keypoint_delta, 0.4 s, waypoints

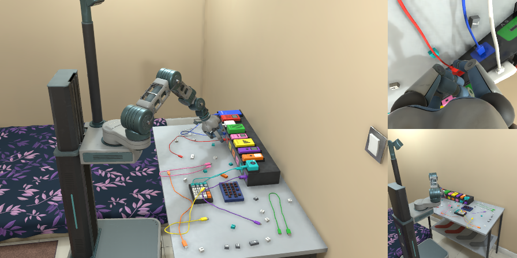R 168 1072 1954, 53 84 9, 82 -54 16, 0, tips 0 21 128, 15 0 161, 0 -19 96, -15 0 161. Base. Camera 1115, 1 46 89, 100 -2 0

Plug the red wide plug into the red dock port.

R501502500504498501503498501t500506493i481500490m500495502r519500490 B500500500
